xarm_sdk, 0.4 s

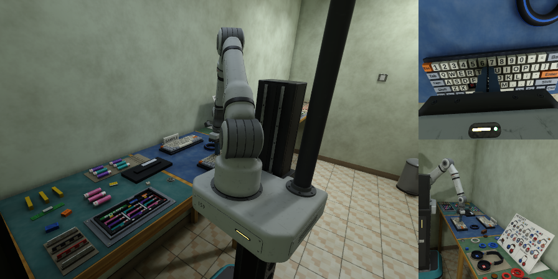R -251 -371 46, 0 0 -100, -99 -13 0, 2. Base. Camera 529 336 523, -66 -66 -36, -71 70 3
arm.set_servo_cartesian([-250.9, -370.7, 45.6, -179.7, 0.0, -82.4])
arm.set_gripper_position(13)
base.move(0.0, 0.0, 0.0)

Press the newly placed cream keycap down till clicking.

arm.set_servo_cartesian([-251.1, -370.5, 33.4, -179.7, 0.1, -82.4])
arm.set_gripper_position(45)
base.move(0.1, 0.0, 0.0)
